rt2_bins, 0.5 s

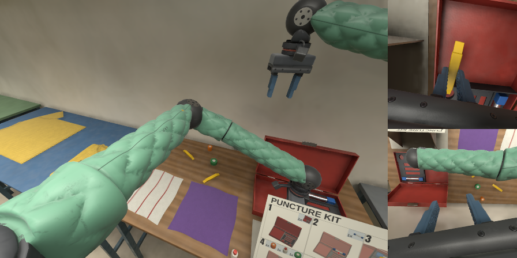R 703 -70 565, 0 0 -100, -25 97 0, 54. L 628 -232 81, -1 0 -100, 99 -11 -1, 17. Base. Camera 141 30 755, 77 29 -56, 35 -94 0

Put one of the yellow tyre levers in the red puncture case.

0 128 128 128 128 128 128 131 153 37 123 128 127 142 255 128 128 128
